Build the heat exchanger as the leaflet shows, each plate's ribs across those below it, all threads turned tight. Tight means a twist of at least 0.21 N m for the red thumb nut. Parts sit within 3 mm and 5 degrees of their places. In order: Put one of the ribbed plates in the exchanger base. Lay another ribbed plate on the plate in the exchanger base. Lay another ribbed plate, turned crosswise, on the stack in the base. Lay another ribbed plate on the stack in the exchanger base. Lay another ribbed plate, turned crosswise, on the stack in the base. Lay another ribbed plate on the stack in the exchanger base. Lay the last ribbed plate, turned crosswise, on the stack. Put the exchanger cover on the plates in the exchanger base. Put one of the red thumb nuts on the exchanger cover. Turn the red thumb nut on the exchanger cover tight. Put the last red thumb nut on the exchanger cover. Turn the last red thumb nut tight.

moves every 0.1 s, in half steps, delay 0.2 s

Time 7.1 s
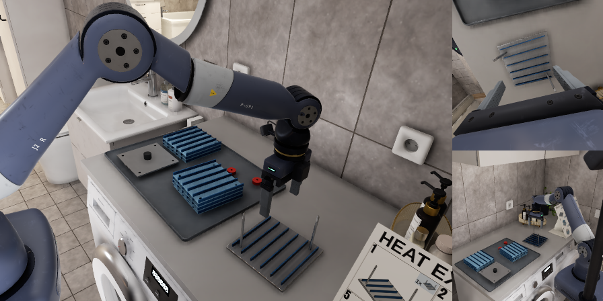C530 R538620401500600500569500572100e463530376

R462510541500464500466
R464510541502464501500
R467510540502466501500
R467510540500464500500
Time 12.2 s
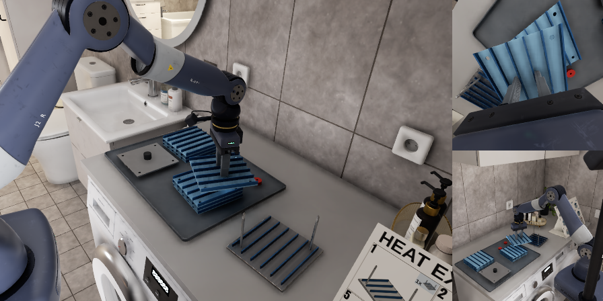C530 R507626438500600500476500597032e449525395

R536484452500538500500
R534484452500536500500
R536484451498536499500
R538486451498538499500
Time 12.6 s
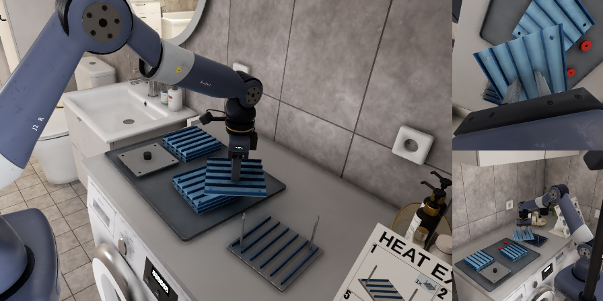C530 R514623430500600500501500600032e452525389

R536490451500538500500
R536492452501538498500
R536494452501538498500
R536496451500538500500
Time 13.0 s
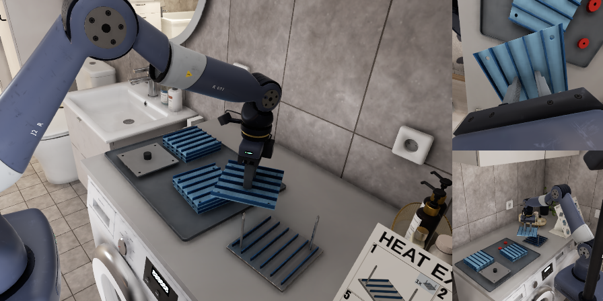C530 R524621418500600500533500595032e455525384

R536498451500536500500
R539502449498536499500
R539504447498536499500
R536504451501528498500
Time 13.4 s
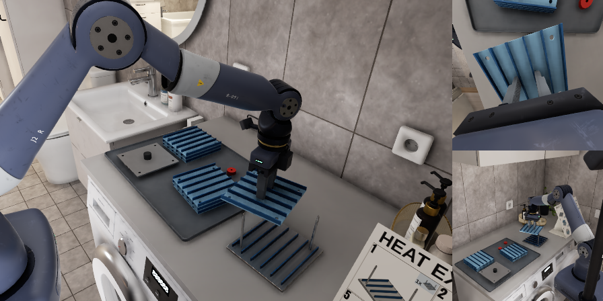C530 R532620408500600500558500581032e459527380

R529504461501514498500
R518502474
R508500488
R499498497500500500500
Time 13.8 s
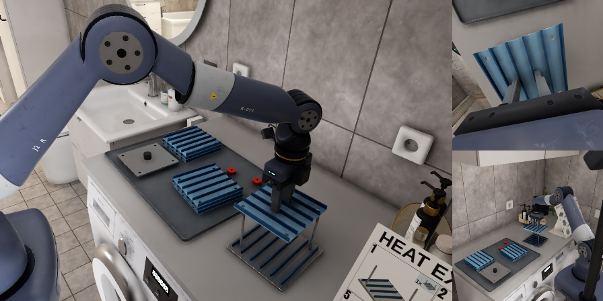C530 R540622398500600500571500570032e464531376

hold
R498498499
R498502499
R497508497
R496512499
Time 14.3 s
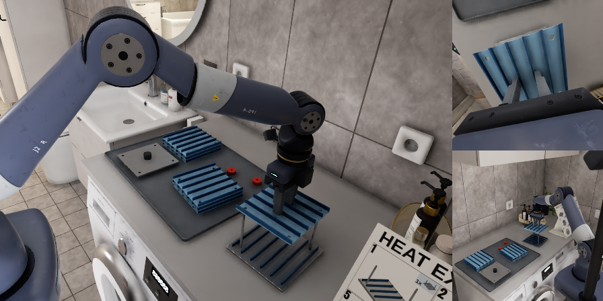C530 R540622397500600500571500570032e465532375

R496514499
R498516499
R499520497
R499522497
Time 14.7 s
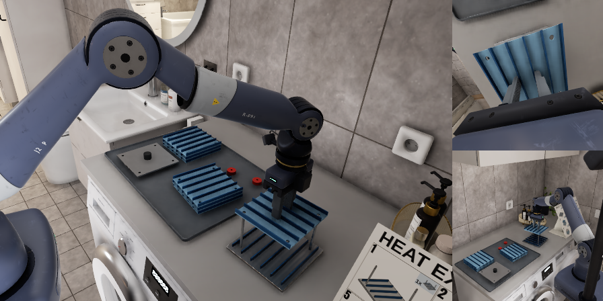C530 R540625397500600500571500570032e466532375

R498524499500502500500
R498518499
R498508499
hold
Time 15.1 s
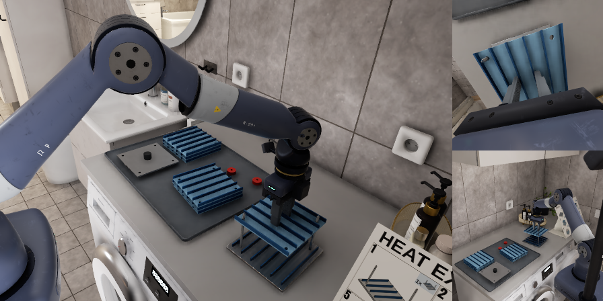C530 R540631397500600500572500570032e467534376

hold
R498512499
R498528499
R498546499
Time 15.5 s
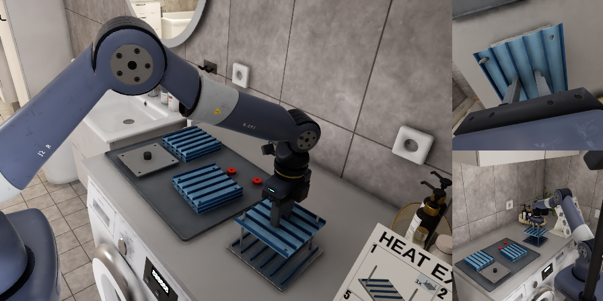C530 R540631397500600500572500570032e468535376

R499556497
R499556497
R496550499
R498534499
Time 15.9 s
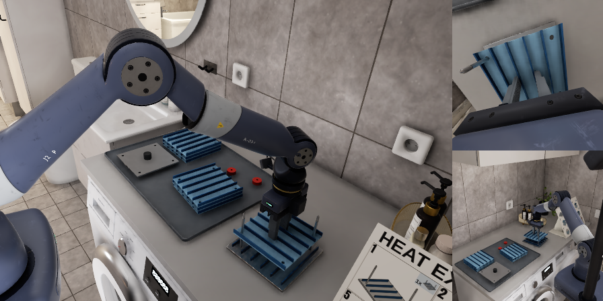C530 R540641397500600500572500570032e470539377

R498520499
R498506499
hold
hold
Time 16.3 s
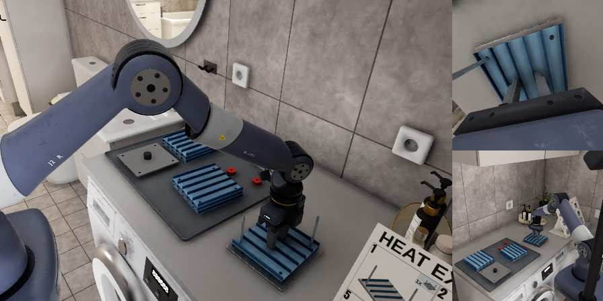C530 R540649397500600500572500570032e473543377

R498500499500500500516
hold
hold
hold
hold
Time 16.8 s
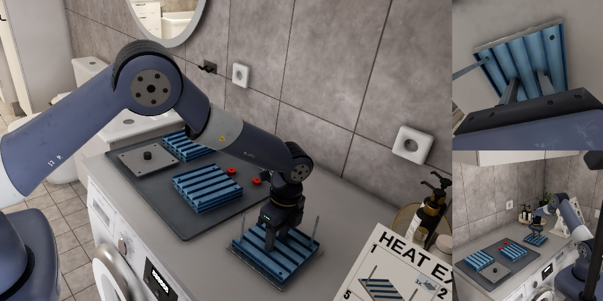C530 R540649397500600500572500570047e473543377

hold
R499490497
R499474497
R491464508500498500500
R478462523500496500500
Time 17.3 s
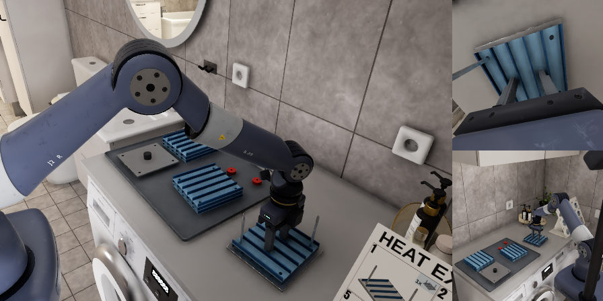C530 R540648397500600500572500570048e473543377

R468470536500488500500
R464480543500478500500
R463488545500468500500
R466492542500466500500
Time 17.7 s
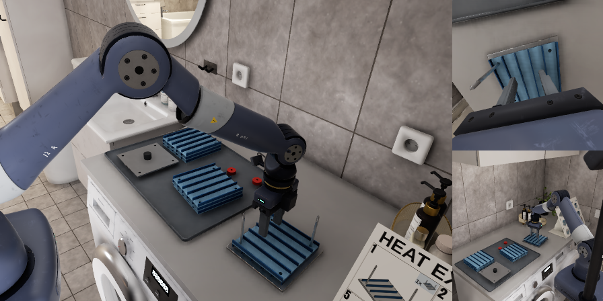C530 R535641403500600500567500575048e469538379

R465496539500464500500
R465496539502464501500
R465494539502464501500
R465496539500464500500
